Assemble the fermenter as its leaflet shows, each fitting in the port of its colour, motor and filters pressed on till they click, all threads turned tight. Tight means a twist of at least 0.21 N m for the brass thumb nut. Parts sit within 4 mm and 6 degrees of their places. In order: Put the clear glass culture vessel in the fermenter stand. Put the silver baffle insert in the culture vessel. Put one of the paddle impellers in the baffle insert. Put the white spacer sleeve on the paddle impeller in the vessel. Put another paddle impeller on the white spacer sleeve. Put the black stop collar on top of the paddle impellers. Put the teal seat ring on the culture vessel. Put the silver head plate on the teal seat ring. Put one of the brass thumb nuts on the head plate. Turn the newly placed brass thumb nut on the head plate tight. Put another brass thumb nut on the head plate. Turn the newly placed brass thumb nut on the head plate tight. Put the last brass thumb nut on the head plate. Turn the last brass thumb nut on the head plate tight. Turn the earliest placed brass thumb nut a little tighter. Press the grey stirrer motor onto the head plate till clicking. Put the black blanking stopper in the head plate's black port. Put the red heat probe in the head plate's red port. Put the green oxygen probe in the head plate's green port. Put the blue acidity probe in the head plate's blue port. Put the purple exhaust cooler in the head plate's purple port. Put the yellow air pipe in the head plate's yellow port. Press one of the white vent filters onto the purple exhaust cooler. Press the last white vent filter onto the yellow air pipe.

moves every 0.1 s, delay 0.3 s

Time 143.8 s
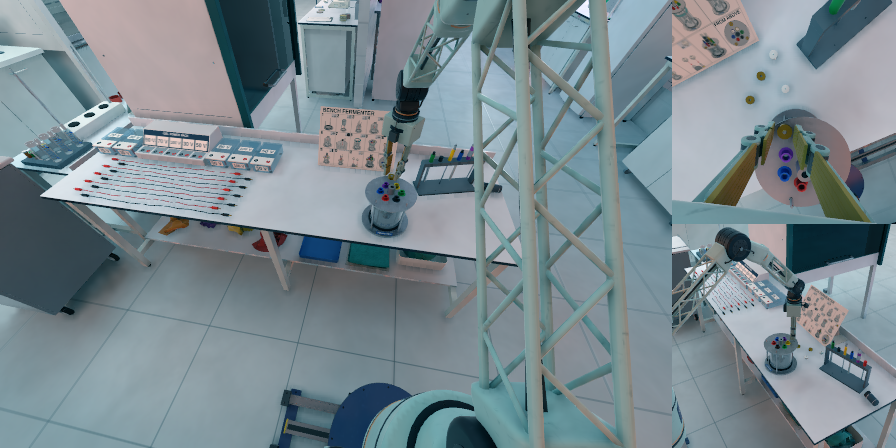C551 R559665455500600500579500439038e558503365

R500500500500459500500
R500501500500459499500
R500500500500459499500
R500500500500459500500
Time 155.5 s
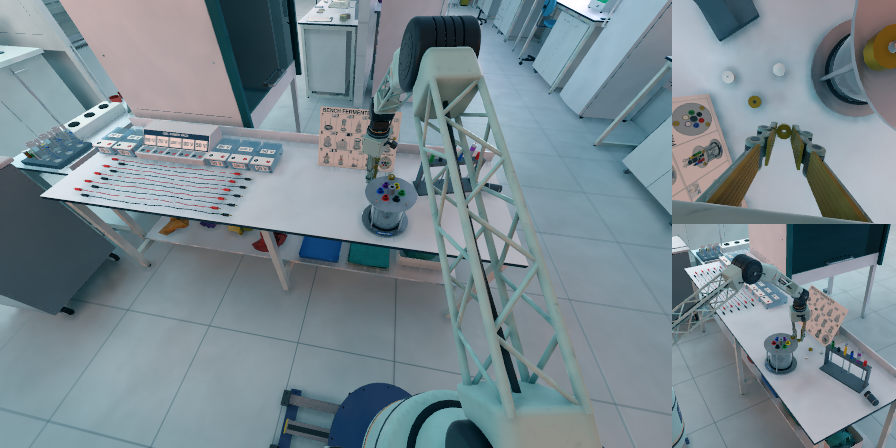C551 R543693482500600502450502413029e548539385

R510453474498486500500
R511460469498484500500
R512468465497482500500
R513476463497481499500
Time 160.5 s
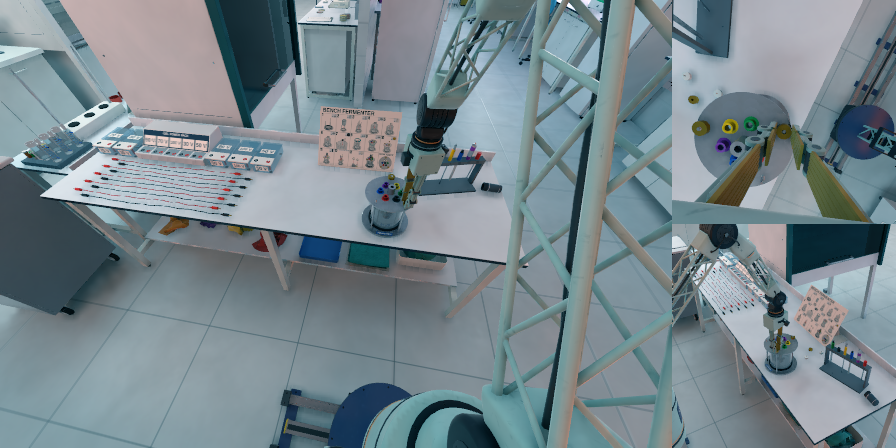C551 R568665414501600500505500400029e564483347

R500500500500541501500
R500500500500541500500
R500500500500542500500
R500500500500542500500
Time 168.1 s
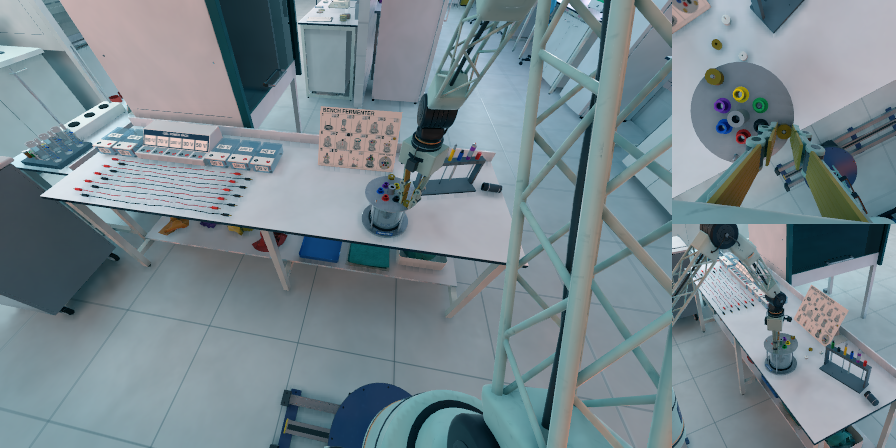C551 R568665414500600500564500423027e564483348

R500500500501541500500
R500500500500541500500
R500500500500541500500
R500500500501541500500
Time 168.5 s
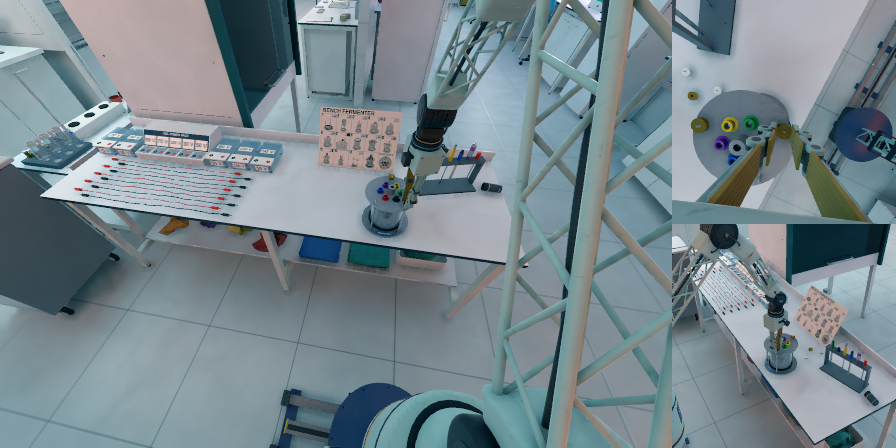C551 R568665414500600500508500400027e564483348

R500500500500541500500
R500500500500541500500
R500500500500541500500
R500500500501541500500
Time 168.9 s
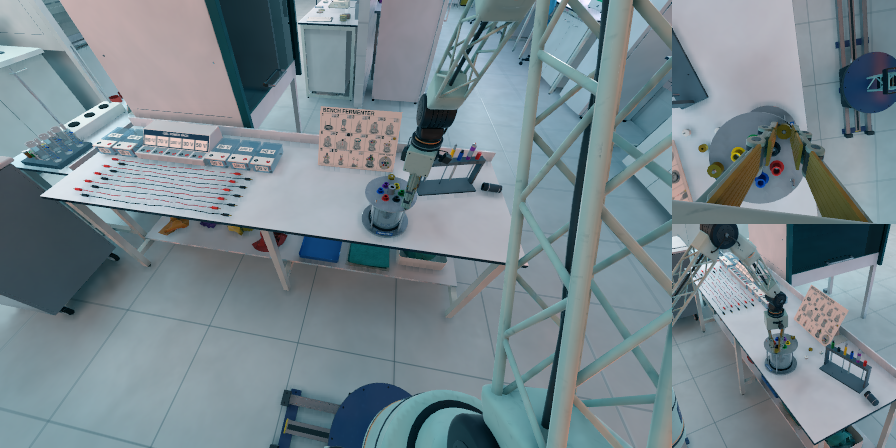C551 R568665414500600500451500413027e564483348

R500500500500541500500
R500500500500533500500
R500500500500517500500
hold
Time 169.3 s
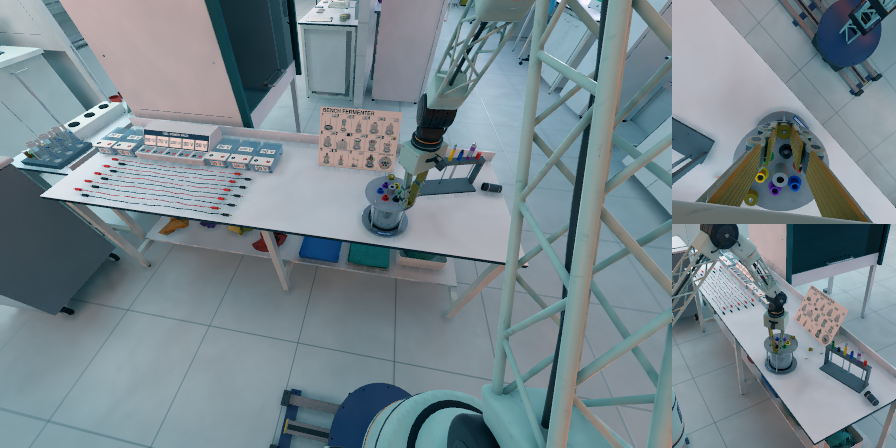C551 R568666414500600500410500456027e564484348

R500500500500500500500
hold
R500500500500493500511
R500499500500477500500
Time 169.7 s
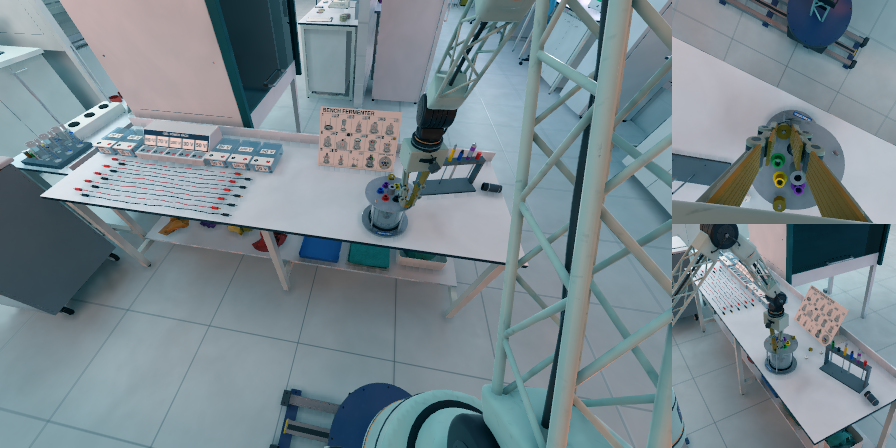C551 R568666414500600500401500485027e564484348

R500498500500464500500
R500498500500459500500
R500498500500459500500
R500499500500459500500
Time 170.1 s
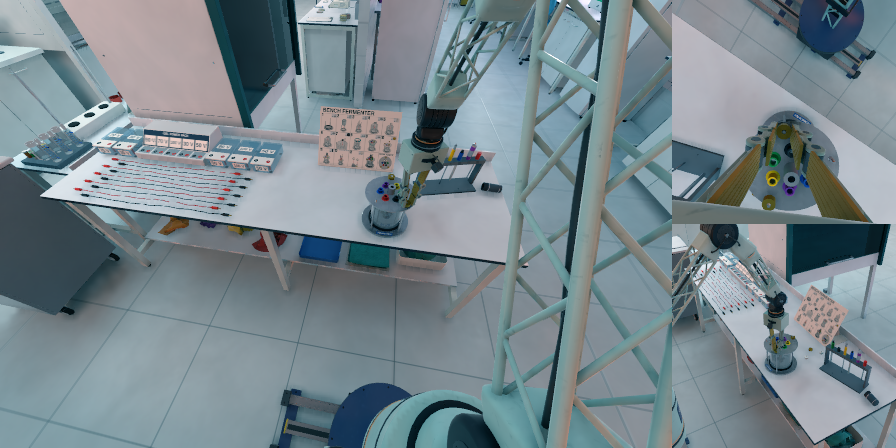C551 R568665414500600500407500464032e564483348

R500498500500459500500
R500498500500459500500
R500498500500459500500
R500499500500459500500
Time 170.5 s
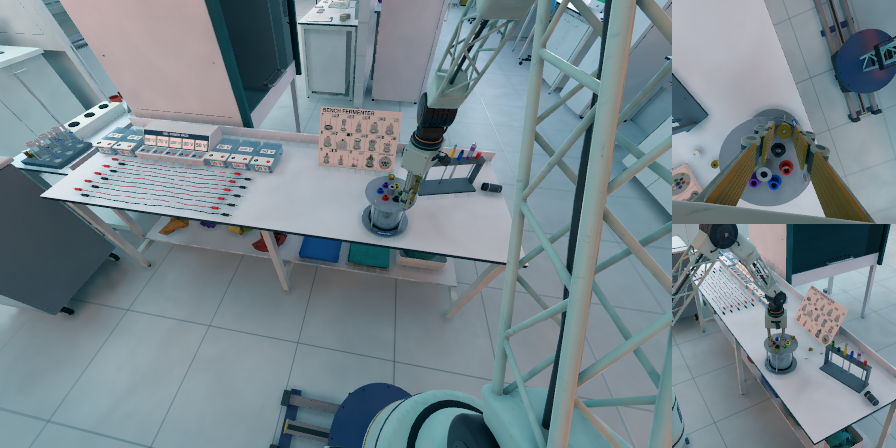C551 R568665414500600500443500418038e564483347

R500500500500459500500
R500500500500459500500
R500500500500459500500
R500500500500459500500
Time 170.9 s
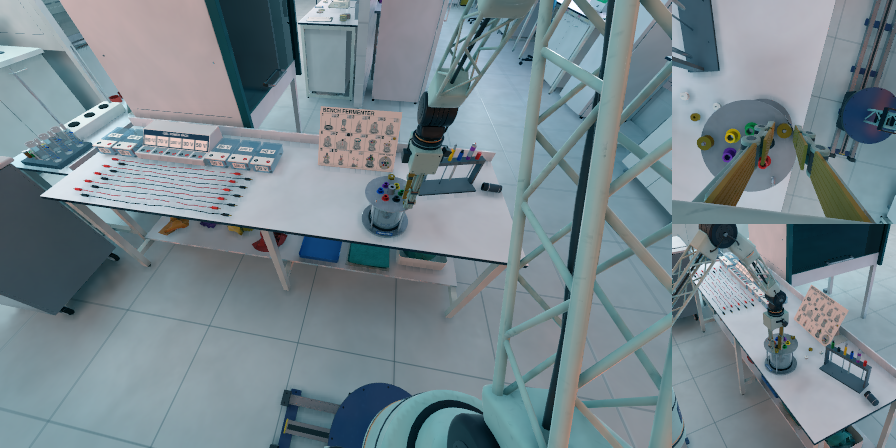C551 R568664414500600501500501400038e564482347

R500500500500459500500
R500500500500459500500
R500500500500459500500
R500500500500459500500
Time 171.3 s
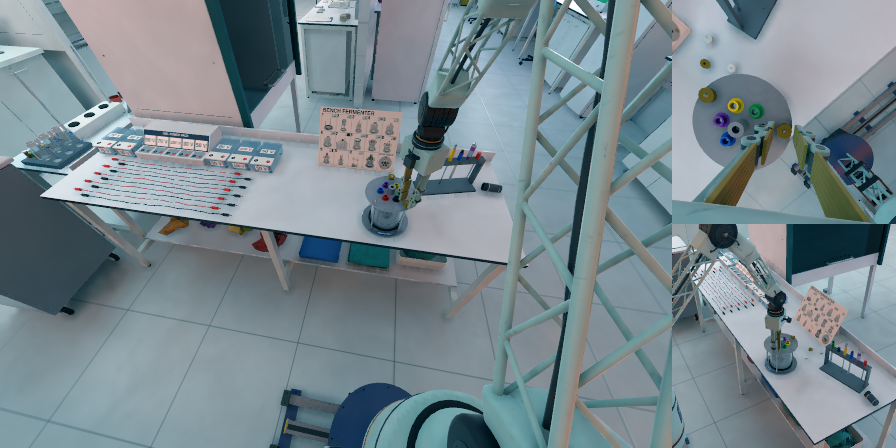C551 R568664414500600501557501418038e564482347

R500500500500459500500
R500500500500459500500
R500500500500459500500
R500500500500459500500
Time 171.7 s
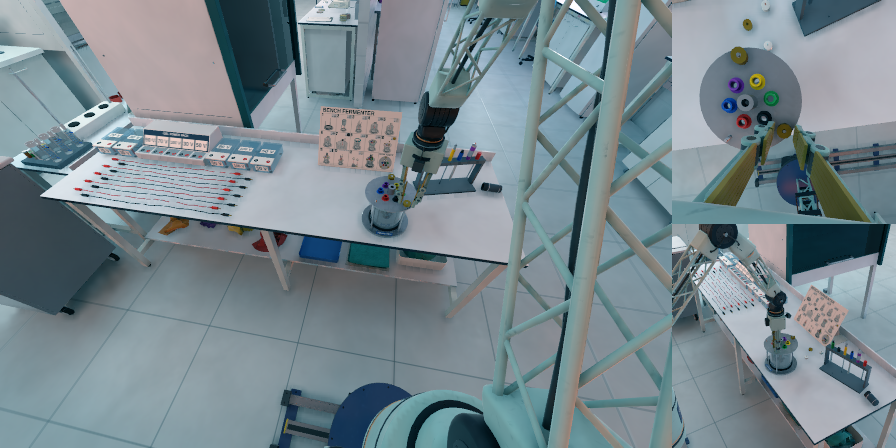C551 R568664414499600501593501464038e564482347

R500500500500458500500
R500500500500458500500
R500500500500458500500
R500500500500457500500
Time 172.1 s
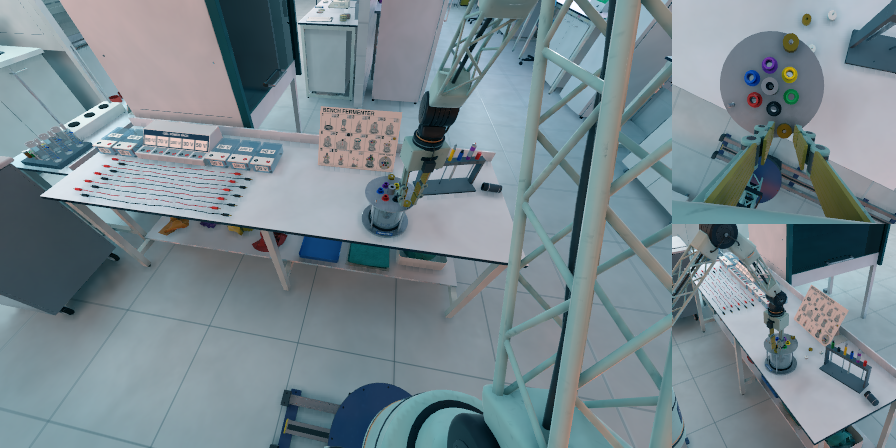C551 R568664414499600500597501524038e564483347

R500501500500457500500
R500500500500458500500
R500500500500458500500
R500500500500457500500
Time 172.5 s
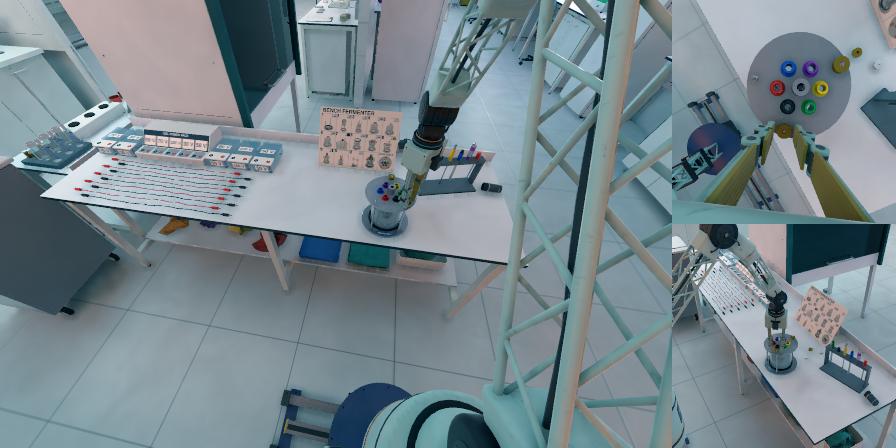C551 R568664414499600500565501576038e564483347

R500500500500457500500
R500501500500458500500
R500501500500458500500
R500502500501457500500
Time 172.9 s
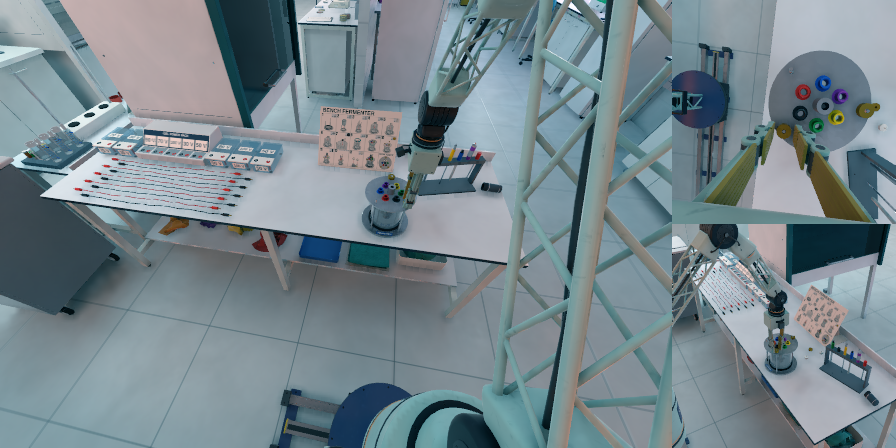C551 R568664414500600499508501600038e564483347

R500502500501457500500
R500502499500458500500
R500502500500458500500
R500502500500457500500
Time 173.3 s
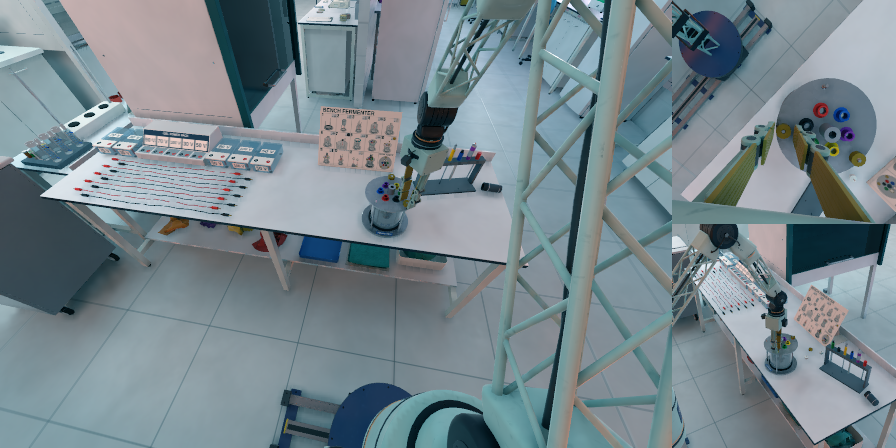C551 R568665414500600500448500585038e564483347

R500501500500465500473
R500501500500496500500
R500500500500526500500
R500500500500541500500
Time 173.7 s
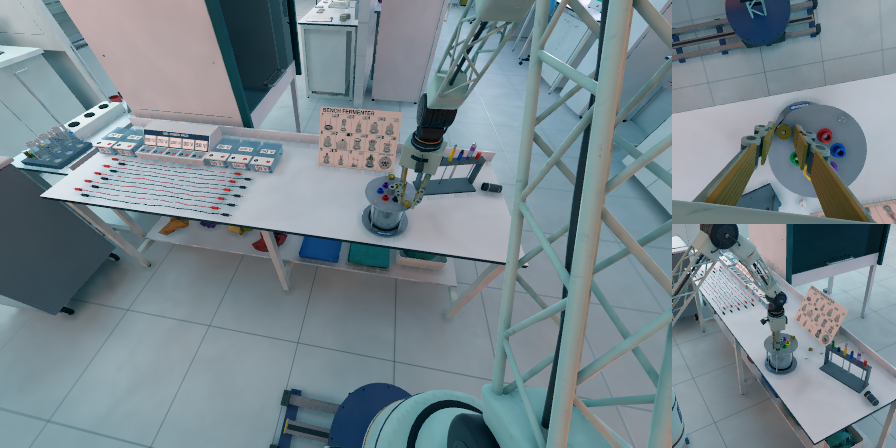C551 R568665414500600500408500539038e564483348

R500500501500544500500
R500500501500544500500
R500500500500543500500
R500500500500543500500
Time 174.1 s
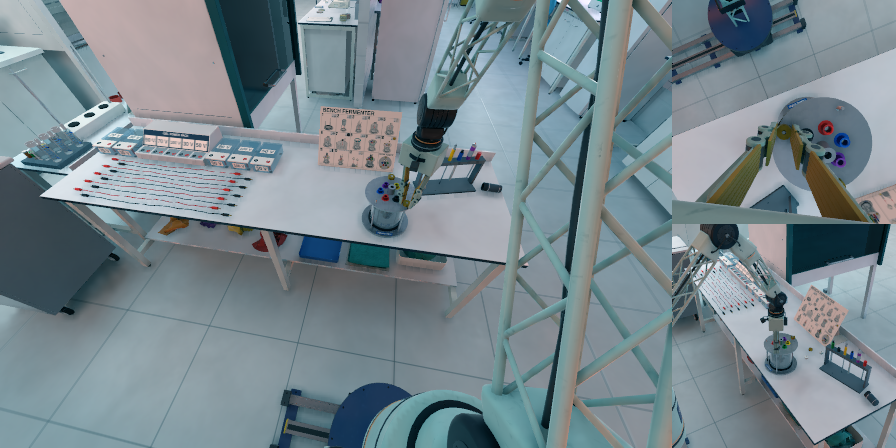C551 R568666414500600500427500568027e564484348

R500500500500543500500
R500500500500543500500
R500500500500542500500
R500500500500542500500
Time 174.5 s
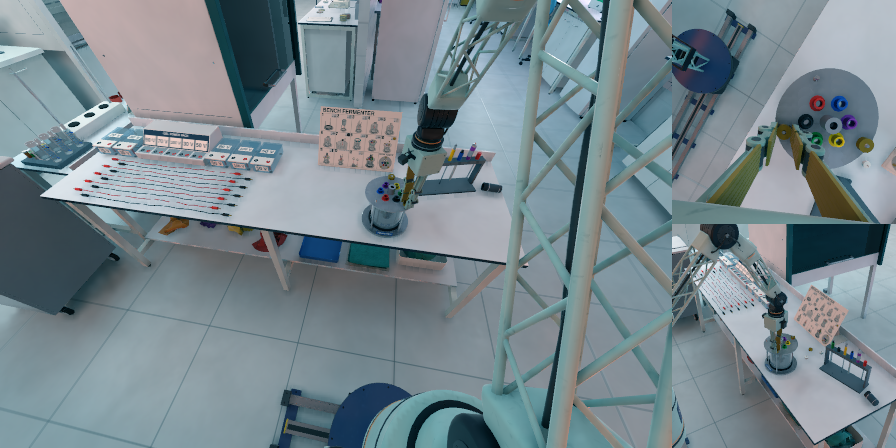C551 R568666414500600500482500598027e564484348

R500500500500543500500
R500500500500543500500
R500500500500543500500
R500500500500543500500
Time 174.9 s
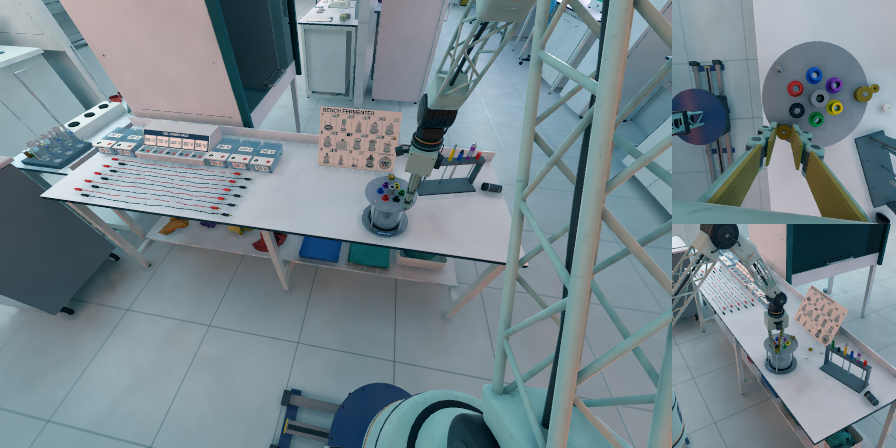C551 R568666414500600500542500591027e564484348

R500500500500543501500
R500500500500542500500
R500500500500542500500
R500500500500542500500
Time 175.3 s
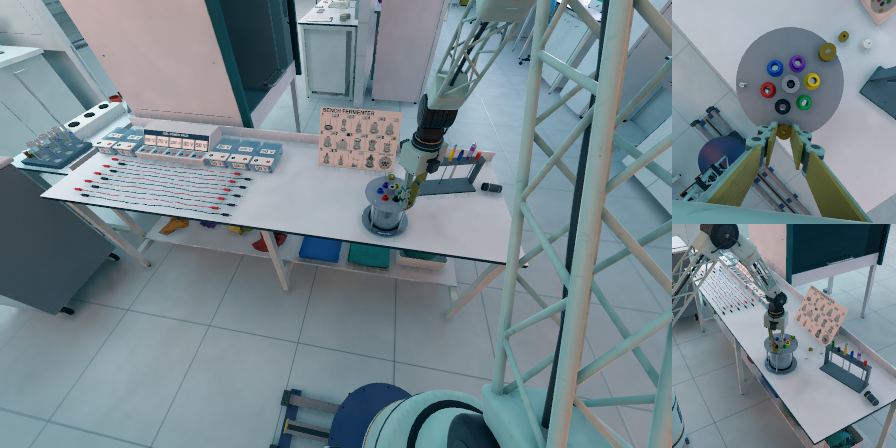C551 R568666414500600500588500548027e564484348

R500500500500541500500
R500500500500541500500
R500500500500541500500
R500500500500541500500
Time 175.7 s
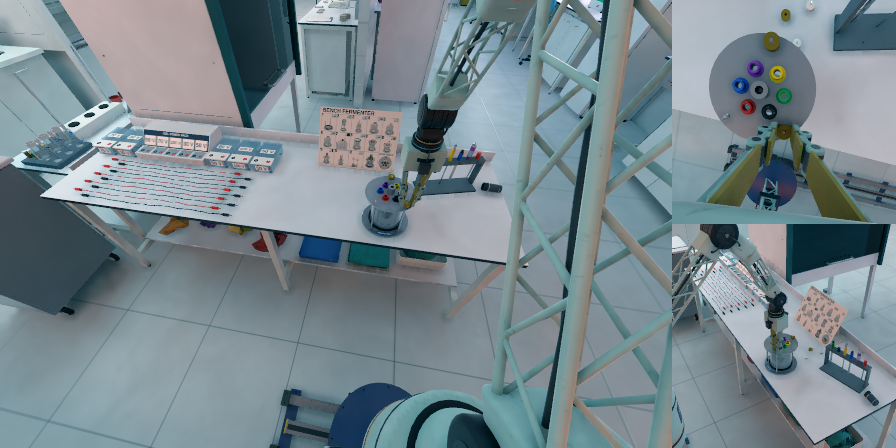C551 R568666414500600500599500488027e564484348

R500500500500541500500
R500500500500541500500
R500500500500541500500
R500500500500541500500
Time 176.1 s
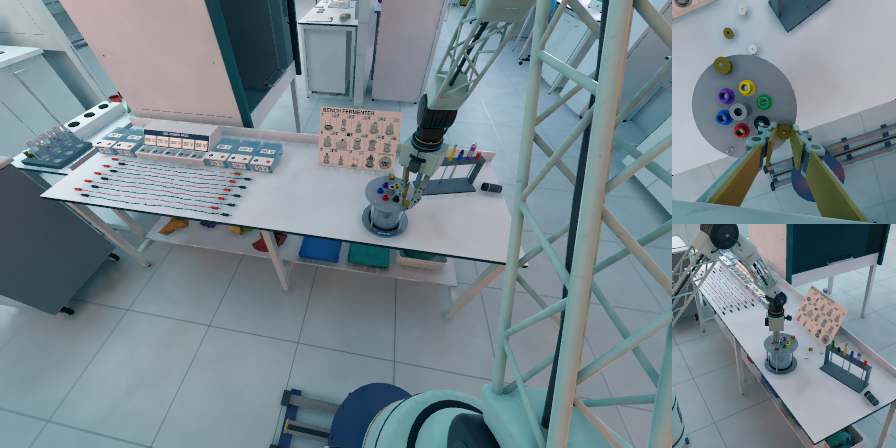C551 R568666414500600500575500434027e564484348

R500500500501541500500
R500500500500541500500
R500500500500541500500
R500500500500541500500
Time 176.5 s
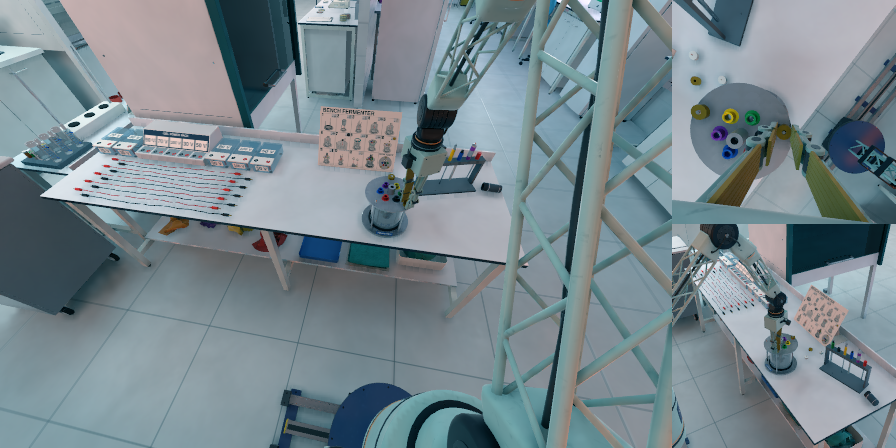C551 R568666414500600500525500403027e564484348

R500500500501541500500
R500500500500541500500
R500500501501541500500
R500500501501540500500
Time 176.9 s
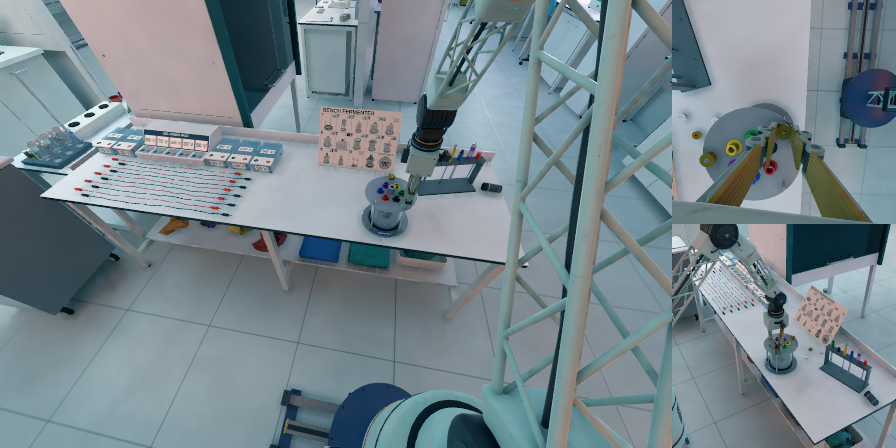C551 R568666414501600500466500406027e564484348

R500500501501541500500
R500500501500541500500
R500500501500540500500
R500500501500527500500
